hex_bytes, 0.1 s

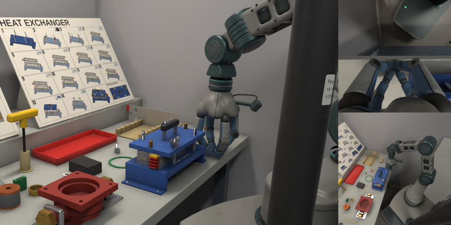R 138 350 956, 0 100 0, -96 0 -27, 11, tips 0 -14 158, 16 0 157, 0 16 157, -15 0 157. Base. Camera 369, 1 26 97, 100 -5 0

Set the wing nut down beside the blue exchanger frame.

7FE7FD7F9800800800EAC8007DE8098298008098008298077D7800808800800800
